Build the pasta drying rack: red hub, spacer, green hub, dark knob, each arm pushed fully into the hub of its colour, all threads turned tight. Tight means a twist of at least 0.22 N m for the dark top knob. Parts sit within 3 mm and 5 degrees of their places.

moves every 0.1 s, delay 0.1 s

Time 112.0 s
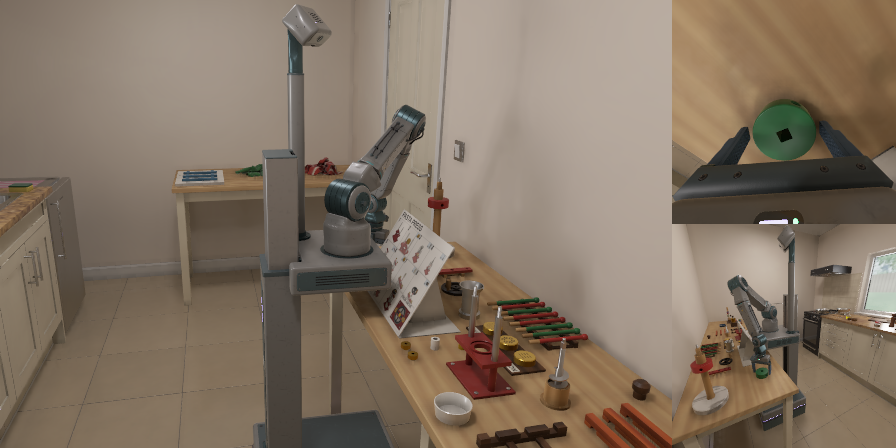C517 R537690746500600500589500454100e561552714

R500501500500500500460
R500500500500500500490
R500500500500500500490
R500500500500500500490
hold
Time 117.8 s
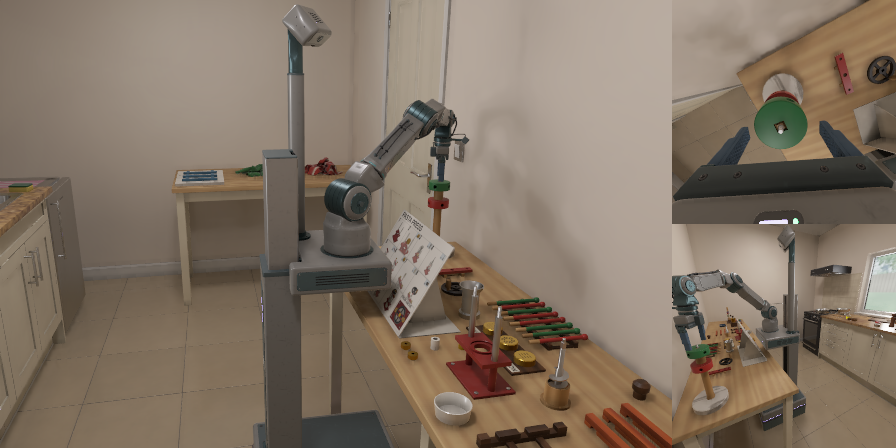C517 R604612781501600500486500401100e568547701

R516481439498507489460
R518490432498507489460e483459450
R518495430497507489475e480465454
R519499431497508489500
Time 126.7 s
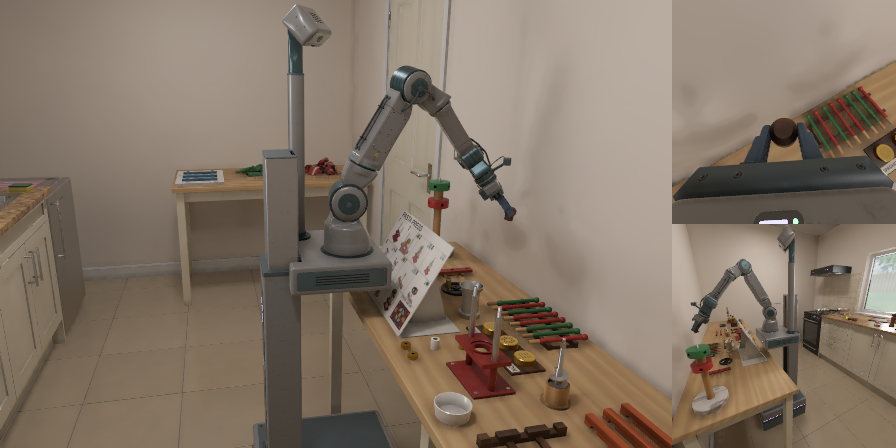C517 R644621688562578488480500402036e553518658

R472484563500489498500
R472485564500489497500
R471486564500489497500
R471487564500489497500
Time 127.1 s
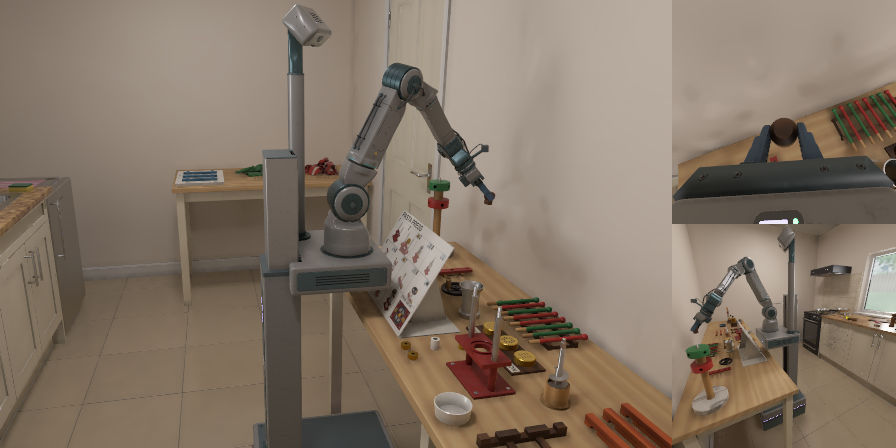C517 R632614718566575498497500400036e547517667

R470487564500488497500
R470488564501488497500
R470489565501488497500e504507519
R470490565501488497500e506509521
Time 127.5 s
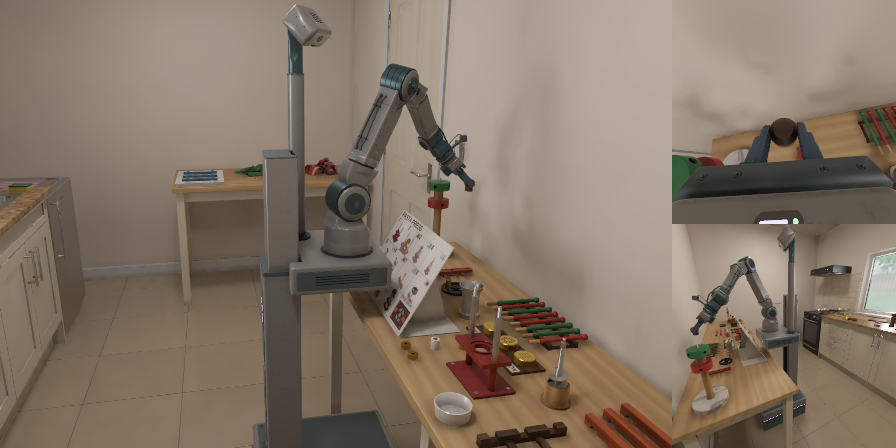C517 R621609745569572510514500401036e548519675

R470491565501487497500e506510524
R471492564501487497500e505512526
R473494560501488498500e506513526
R479497548501490499500e505512522
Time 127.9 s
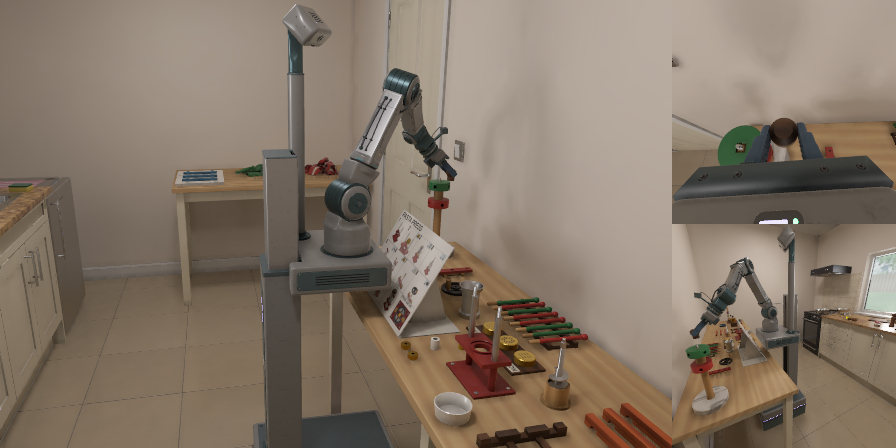C517 R610606769569570521529500404036e550522682

R486498534501493499500e504509516
R493499517501496499500
hold
R500500500
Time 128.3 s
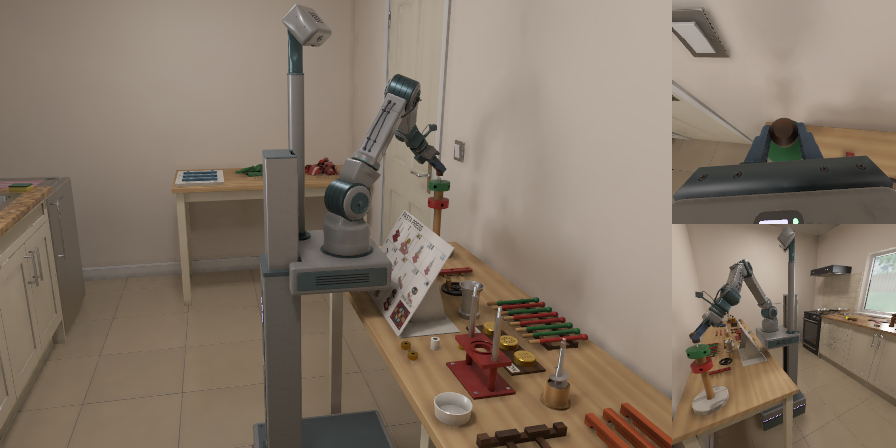C517 R604605784567568529539500408036e552526689

hold
hold
R501501500
R502502499
R502503499
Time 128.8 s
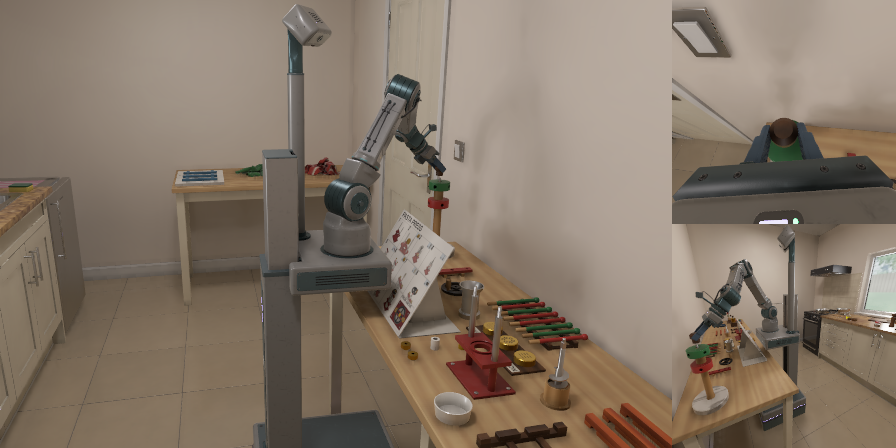C517 R604605784567568529539500408036e552526689

R501504500
R500505500
R499505500
R499505500
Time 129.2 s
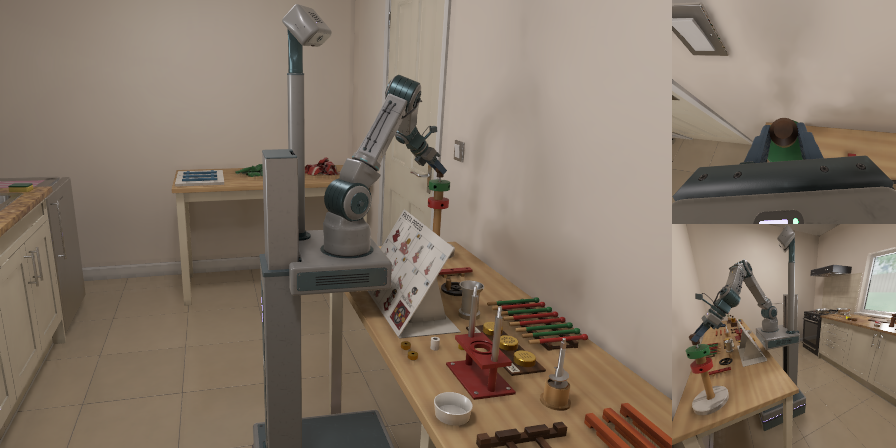C517 R605607784567568529539500408036e552527690

R500505500
R500505500
R500504500
hold
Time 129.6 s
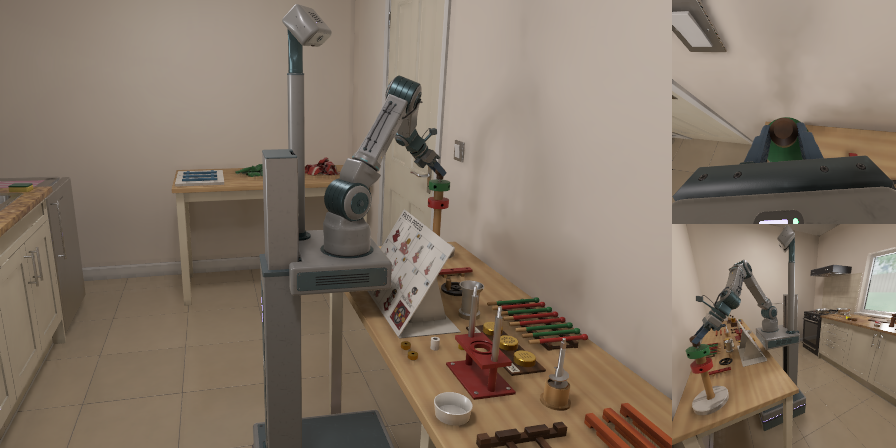C517 R605609784567568529539500408036e553528691

hold
R500501500
hold
R500500500500500500518
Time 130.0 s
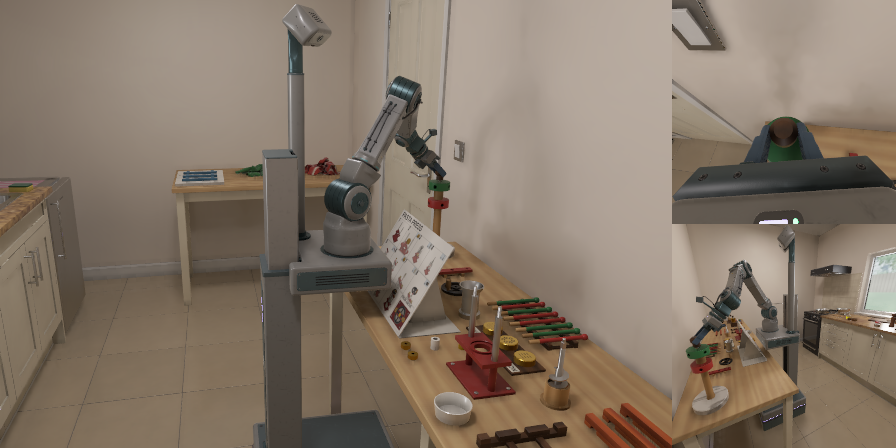C517 R605610784567568529539500408036e553528691

hold
hold
hold
R500500499499500501500
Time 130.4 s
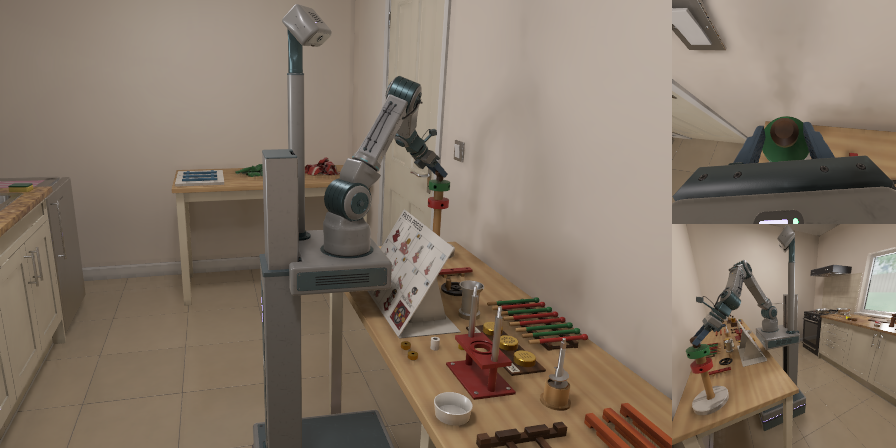C517 R605610784567568529539500408054e553528691

R500500499497496505500
R500500500495492509500
R500500500493488513500
R499500500491484516500
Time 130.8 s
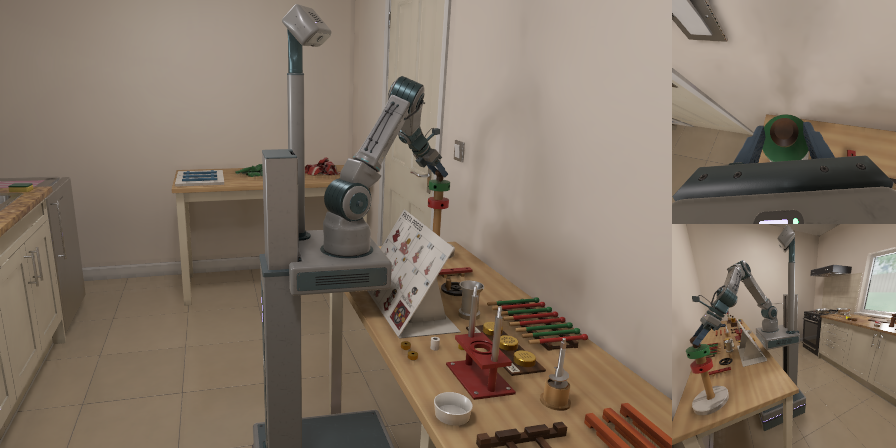C517 R605610784559575530546499411054e555528689

R499500500488481518500
R499500499485480519500
R499501500483479519500
R498501500482479517500
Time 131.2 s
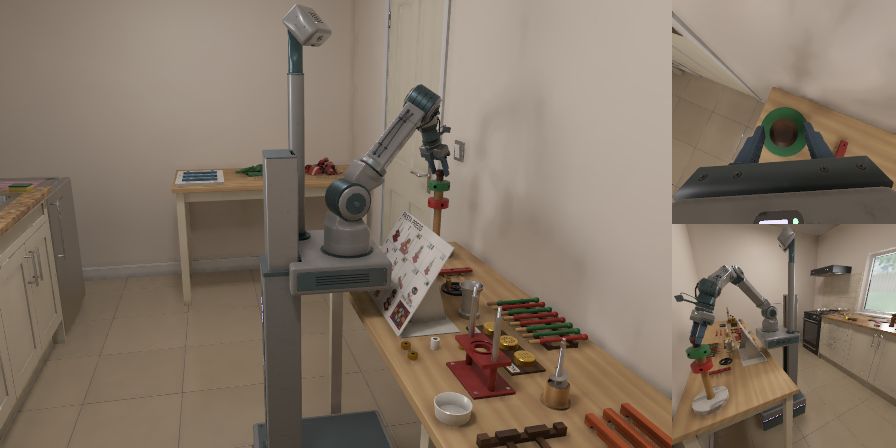C517 R604610784530592526567500426054e567534684

R498501499482480515500
R498500499483482512500
R499501499486485509500
R499501499488489507500
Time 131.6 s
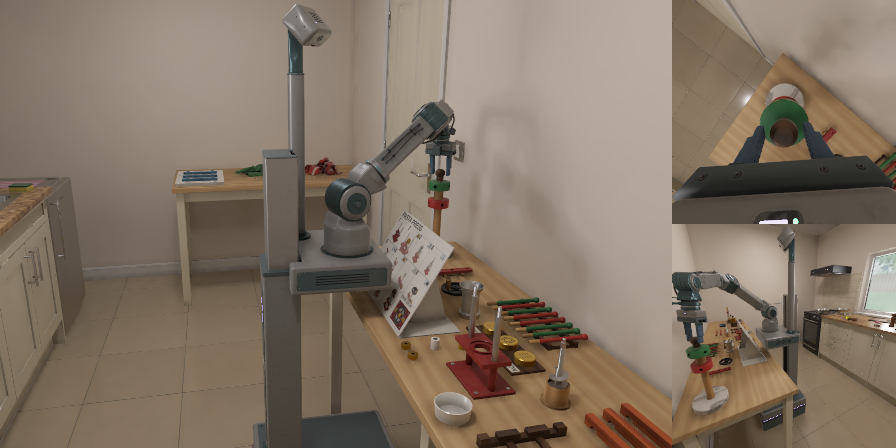C517 R603610784504600508585501447054e575548693

R500500499493494504500
hold
R500499499
R500499499500500499500
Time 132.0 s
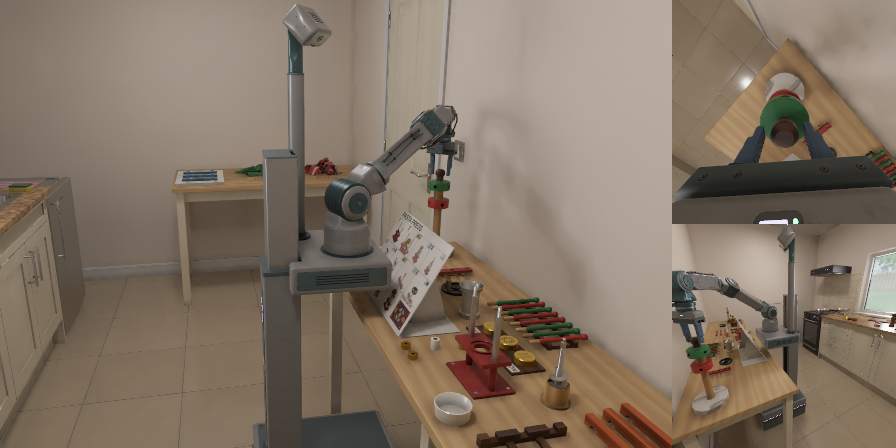C517 R603610784499600500588501453054e575554700

R500500500500500499460
R500500500500500500460
R500500499500500500460
R499500500500500500490
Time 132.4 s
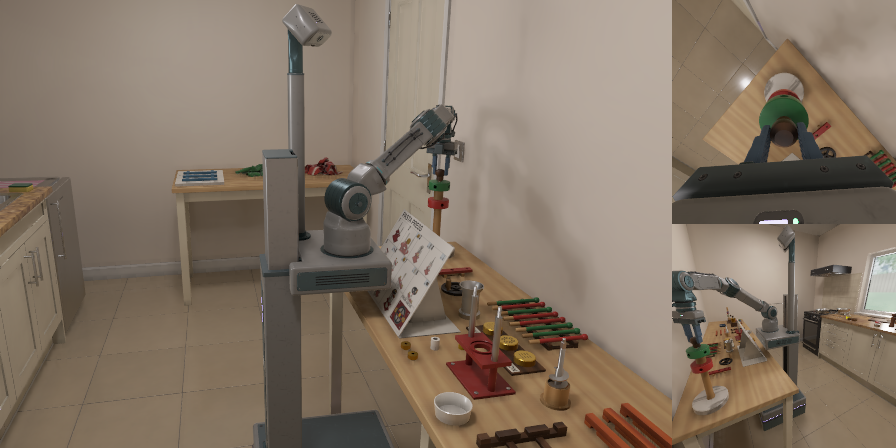C517 R603610784499600500588501453036e575554700

R500500500500504500490
R500500499500523500490
R500500499500545500500e496496500
R500500499500558500500
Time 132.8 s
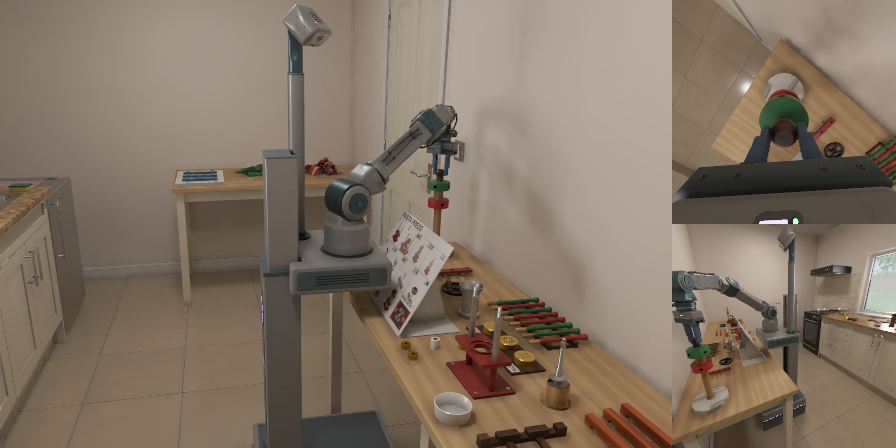C517 R603610784499600500577501436036e575553700

R500500499499560500500
R499500499499560500500
R499500499500560500500
R499500499500560500500
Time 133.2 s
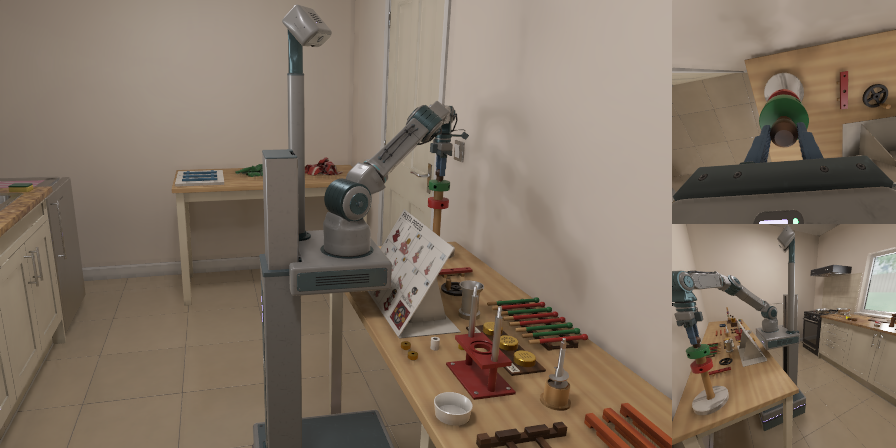C517 R604610784500600500503500400036e572551701

R499500499499560500500
R499500499500561500500e494495503
R500500500500561500500
R500500500500560500500
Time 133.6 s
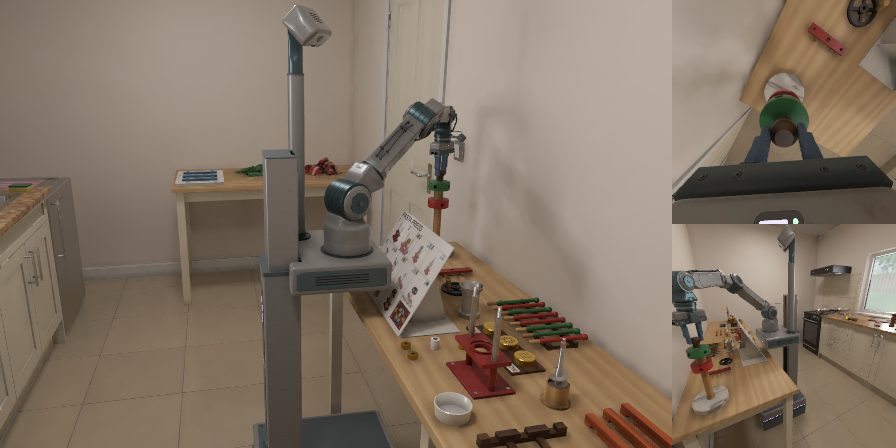C517 R603610783500600500427500432036e568548702

R500500500500560500500
R500500500500560500500
R500500500500560500500
R500500500500560500500
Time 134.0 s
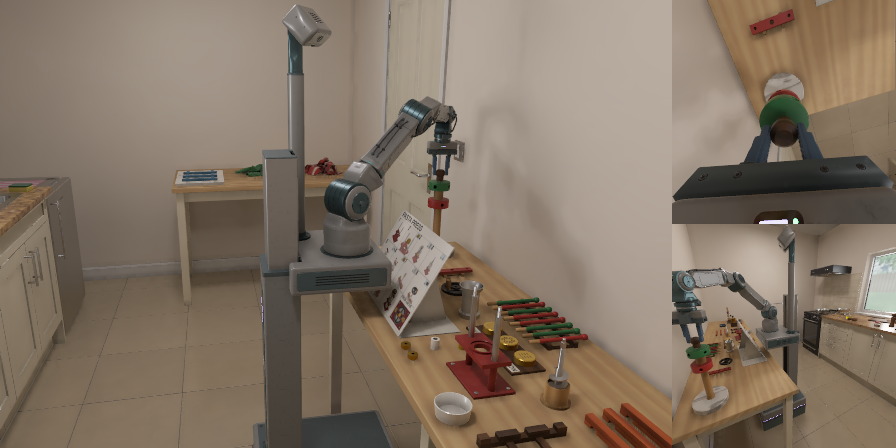C517 R603610783500600500402500520036e564546705

R500500500500561500500
R500500500500561500500
R500500500500560500500
R500500500500560500500
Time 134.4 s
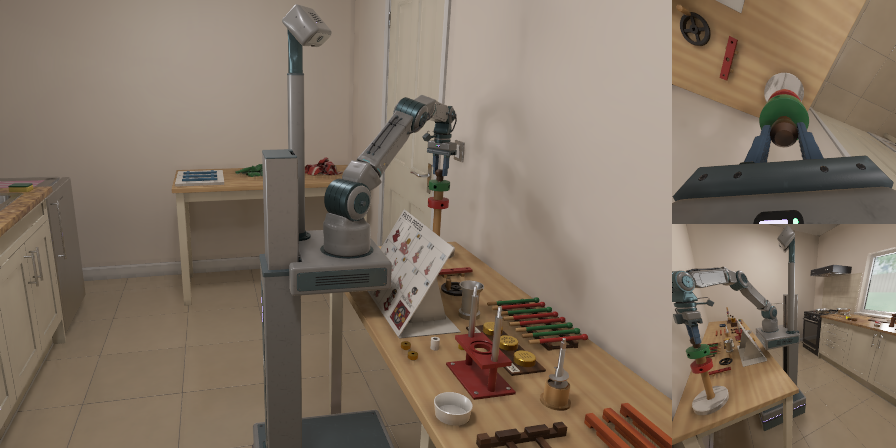C517 R603610783500600500442500582036e561545706

R501500500500560500500
R501500500500560500500
R501500499500560500500e494499503
R501500499500561500500
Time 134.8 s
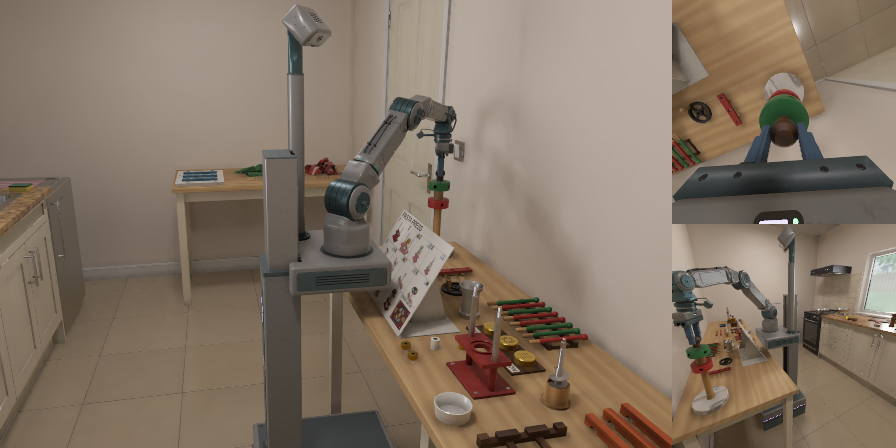C517 R603610784500600500523500597036e557544709

R501500499500561500500
R500500499500560500500
R500500499500560500500
R500500499500560500500
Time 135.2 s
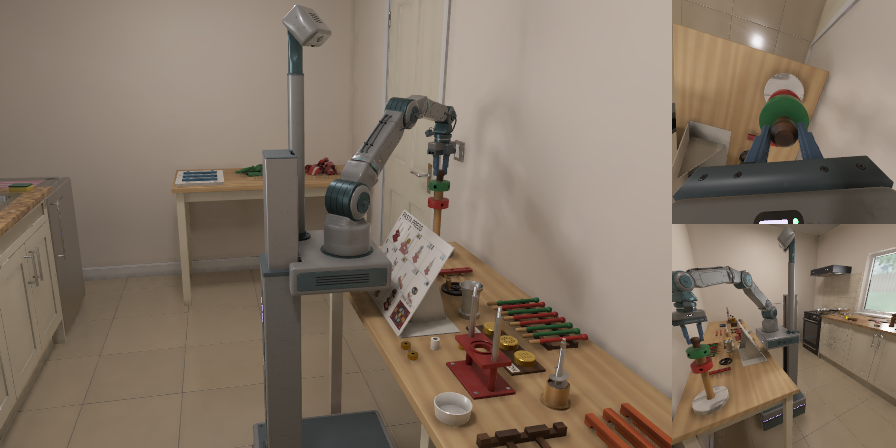C517 R603610784499600500593501537036e553544712

R500500499500558500500
R500500499499546500500
R500500499499533500500
R500500498500526500500
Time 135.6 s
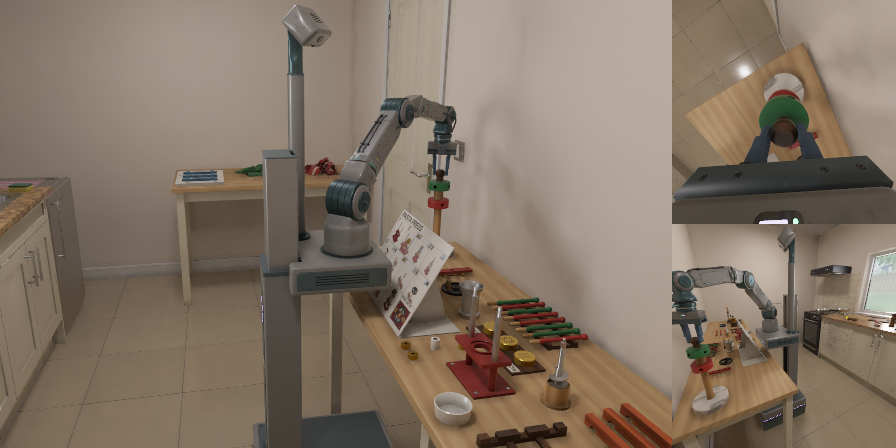C517 R603610784499600500597501476036e551544713

R500500498500524500500
R500501498499522500500e491501507
R500500499499514500500
R500500499499506500500
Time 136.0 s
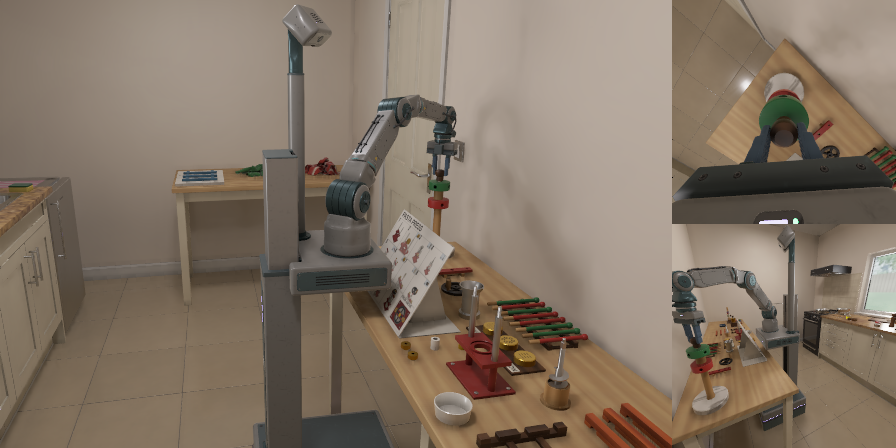C517 R603610784500600500584500445036e548544716

hold
hold
R500500499500500500512
hold
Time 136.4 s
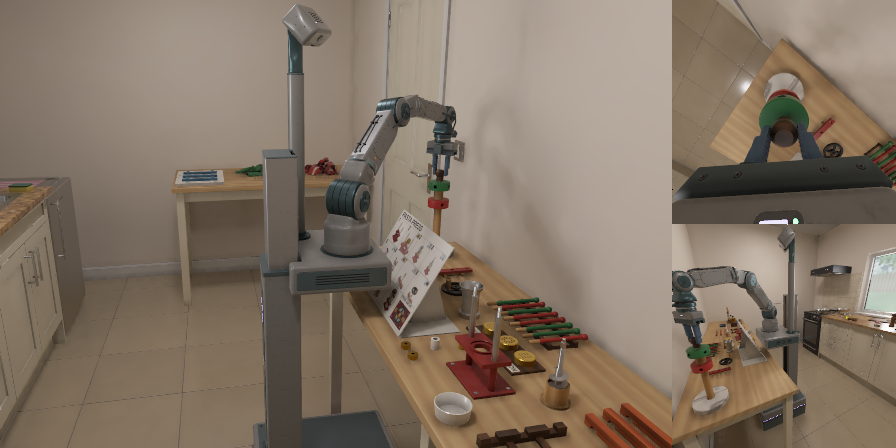C517 R603611784499600500583501444041e548544716

hold
hold
R499500500499496500500
R500500499500476500500
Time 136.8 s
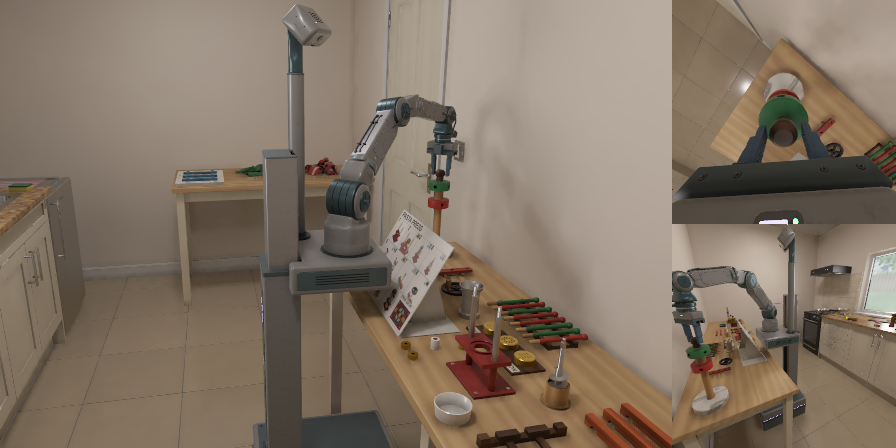C517 R604611784499600500583501444048e548544716

R500500499500454500500
R501500499500442500500
R500500500500440500500
R500500500500440500500
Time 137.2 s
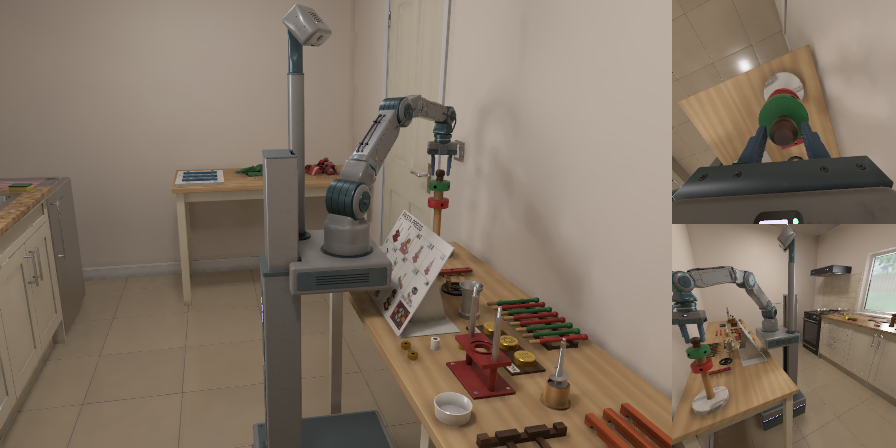C517 R603611783500600500600500505048e550544714

R500500500500440500500
R500500500500440500500
R500500500500440500500
R500500500500440500500
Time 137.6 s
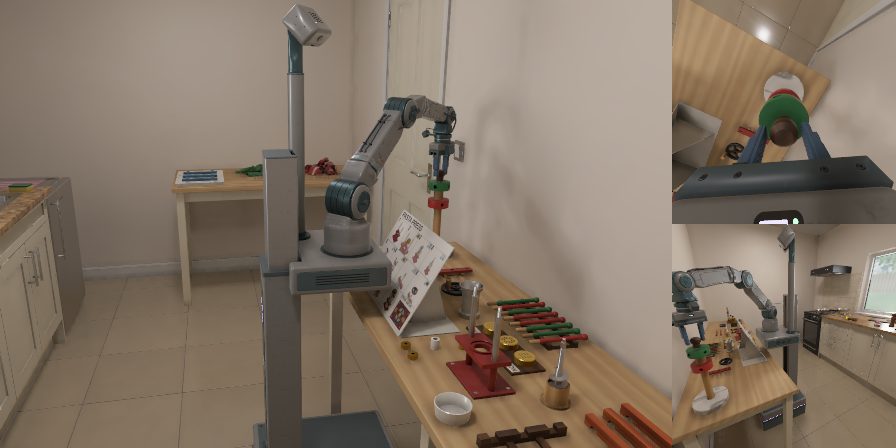C517 R603611784500600500563500578048e553543712

R500499499500440501500
R500500500500440501500
R500500500500440500500
R500500500500440500500
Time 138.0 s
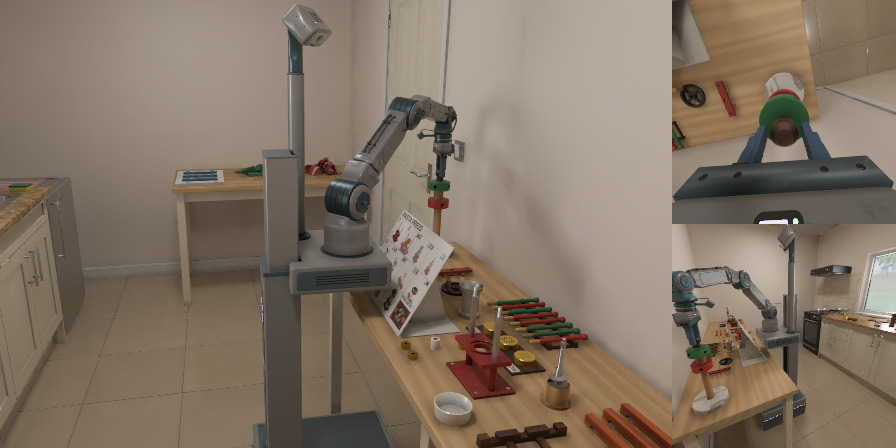C517 R603611784500600500472500596048e558544709

R499499499500439500500
R500500499500440500500
R500500500500440500500
R500500500500440500500
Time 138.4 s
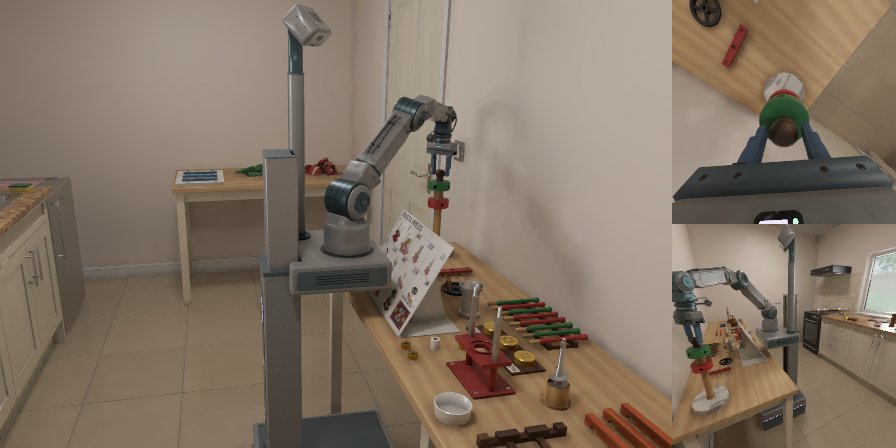C517 R603611783500600500409500542048e561545707

R500500500500440500500
R500500499500440500500
R500500500500440500500
R500500500500439500500
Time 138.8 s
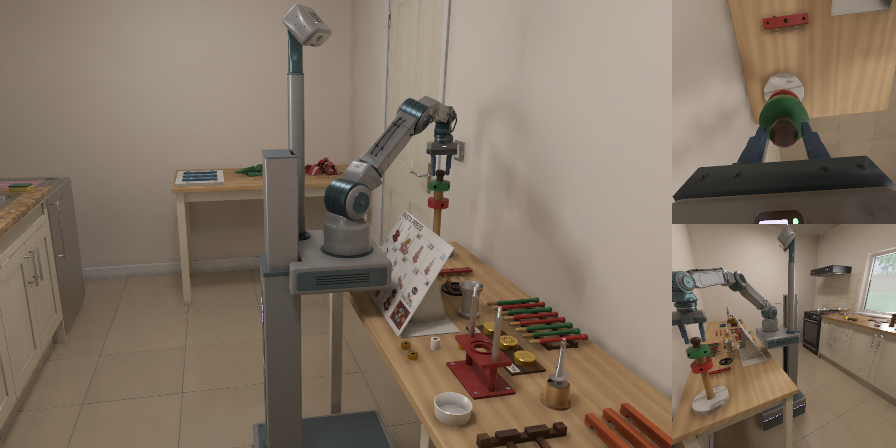C517 R603611783500600500408500460048e564546705

R500500500500440500500
R500500499500440500500
R500500500500440500500
R500500500500440500500
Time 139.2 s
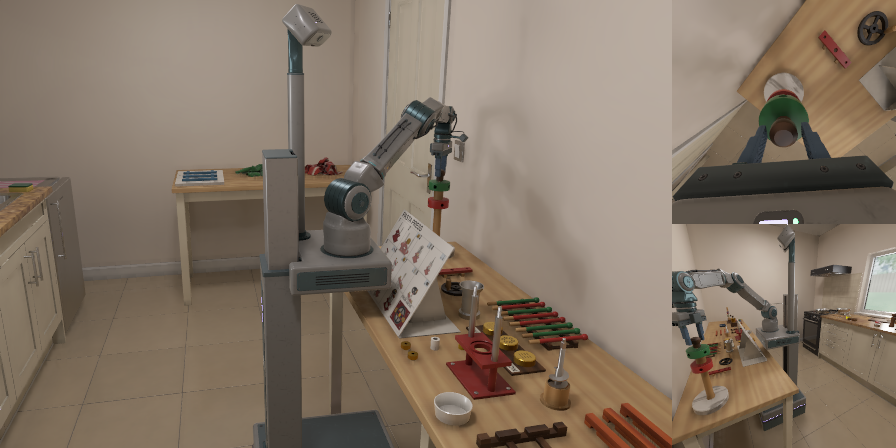C517 R603611783499600500460500408048e567547703

R500500500500440500500
R500500499500440500500
R500500500500439500500e510509496
R500500500500440500500
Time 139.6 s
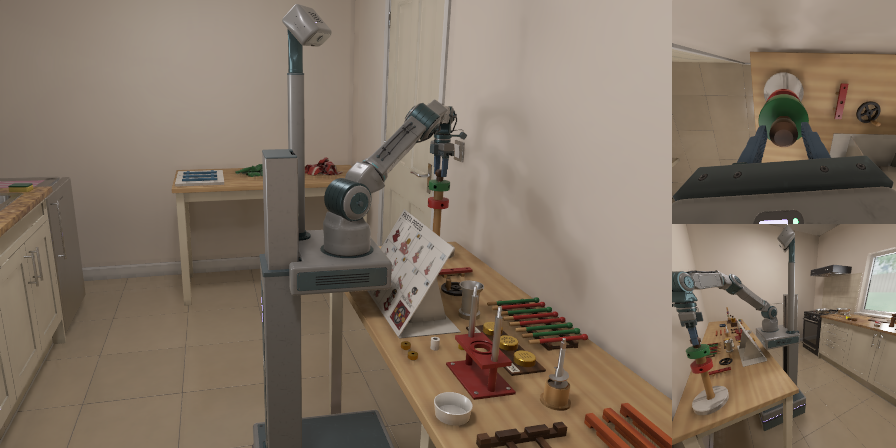C517 R603611783500600500542500409048e570550702

R500500500500444500500
R500500500500463500500
hold
hold
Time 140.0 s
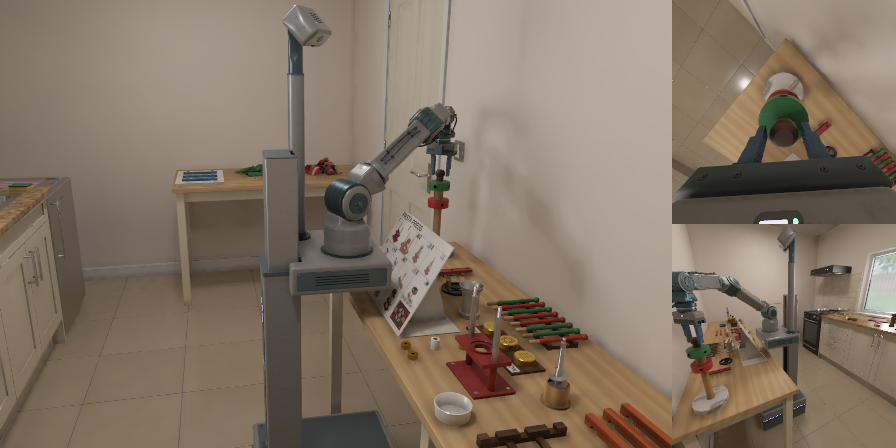C517 R603611784500600500589500454048e573553701

hold
R500499499500500500460
R500499499500500500460
R500500500500500500460
R500500500500500500490
